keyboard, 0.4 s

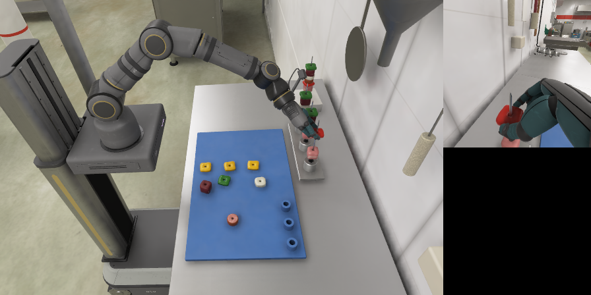R 228 618 655, 68 74 -1, -1 0 -100, 20, tips 13 16 105, 12 60 105, 5 36 56. Base. Camera 794, -5 71 70, 100 7 0

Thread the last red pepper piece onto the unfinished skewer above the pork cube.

> a1 f49 x15
